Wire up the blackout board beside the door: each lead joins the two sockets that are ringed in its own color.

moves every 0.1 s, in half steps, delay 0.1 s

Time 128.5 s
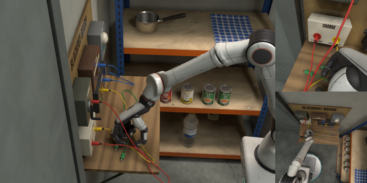C540 R494783494510589456404521521018t524539655i524595656m509562605r486557594l470556584e603663495

R498496492500498502500t500505500i500498500
R490494484500498506500i500495500
R481494477500498508500t500503499i500499499r500501500
R475496473502500510500t500503499i500498499m500500498r500501497l500500498
R473502473504500512500t500498500i500500501m500500501r499500500l500500501
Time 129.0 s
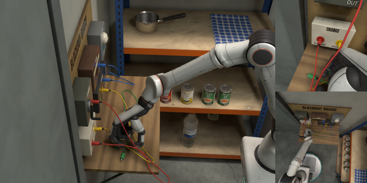C540 R490783489506590457403515520012t524544654i525591656m509562605r486557593l470556584e602664493

R479508475504500516500t500499500i500498500m500500499r499500500l501500500
R491514482503500518500t500499500i500499500m500500501r500500501l501500501
R500518488503500518500t500501500i500498499
R504516496502502514500t501504499i501496499m500500498r500500497l500500498
R506512502500502508500t500501500i500499500m500501501r500500501l500500501
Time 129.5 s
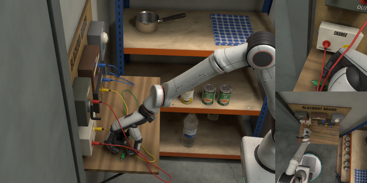C540 R486787485493591460402501520010t524544654i525589656m509561604r486557593l470556584e602664492

Rt500502499i500498499m500500499r500500499l500500499
Rt500499501i500501501m500500502r500500502l500500501
hold
Ri500501501r500500501
hold
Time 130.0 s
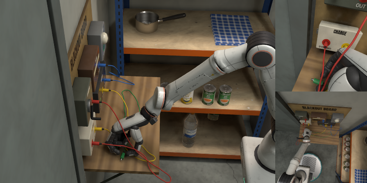C540 R486787485491591460402499520010t524545654i525589657m509561605r486557594l469556584e602664492

Rt500503500i500497500
Rt500505500i500495500
Ri500495500
Rt500503500i501495500
R502500500t500502500i501494500
R502502500t500502500i501494500
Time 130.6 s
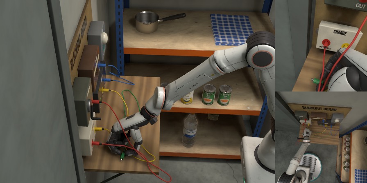C540 R486787485491591460402499520002t525549655i526583657m509561605r486557594l469556584e601664492

R502506500t500503500i500494500
R502506500t500504500i500499500
Rt500500499i500498499
R504506500t500503498i501496498m500500498r500500498l501500499
Rt500504498i501494498m500499495r500500496l501501496
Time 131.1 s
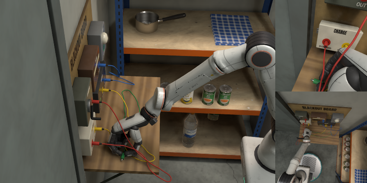C540 R486788485491591460402499520000t525551654i526579657m509561605r486557594l469556584e601664492

Rt500504499r500500496
R504504500500500500500m500500495r500500496l501501496
Rt500505498i500494497m500500495r500500496l501501497
Rt500506498r500500496l500501497
Ri501494497m500500496r500501496l500501497
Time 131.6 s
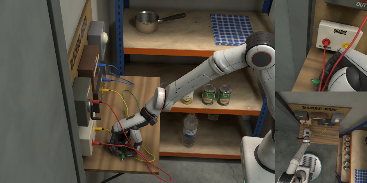C540 R486788485491591460402499520000t525551654i526578657m509561597r486557587l470557578e601664492

Rm500500496r500501496l500501497
R506502508
R509496522m500501496r499501497l500501497
R515488546
R520474565m500502498r499502498l500501498
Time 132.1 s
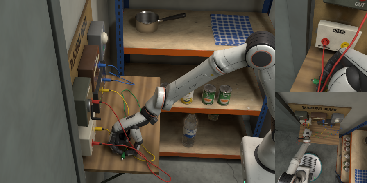C540 R487788489491591460402499520000t525550655i526578657m509562591r486558582l469559574e602664493

R534454565t501505498i501495498m500502498r500502498
R550440560
R556434554502506498500t501506497i501494497r500502499
R559432550504510496500t500507497i501493497
R557434544506514494500
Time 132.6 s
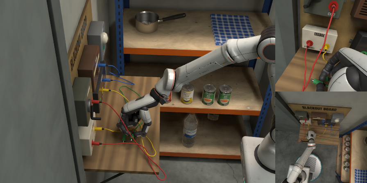C540 R500772507489592462403499524000t525550655i526578657m509564589r486561580l469560572e618658493

R555436542506516492500
R549440540508518492500
R543446537508518492500
R537450535508518492500
R533456535508520492500
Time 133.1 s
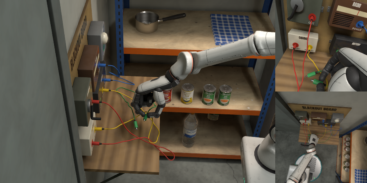C540 R512757518488595470409502541000t524551655i526578658m509564589r486561580l469560572e635654486

R527462531510520492500
R523466529510520494500
R519468527510520494500
R515474526510520496500
R509478526510520496500
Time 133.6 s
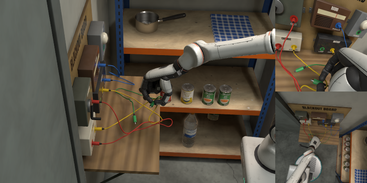C540 R518749526487597480419501559000t524551655i526578658m509564589r486561580l469560572e644654481

R507482524508520496500
R503486524508520498500
R501490522508518500500
R495494520508518500500
R491498520508520500500t501504499i501497498
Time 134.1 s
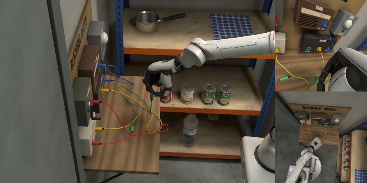C540 R519746532485598488430498571000t524555653i527573655m509564589r486561580l469560572e645654481

R487502520508520502500
R488504514506516502500
R494502506504508502500i500496499
hold
hold
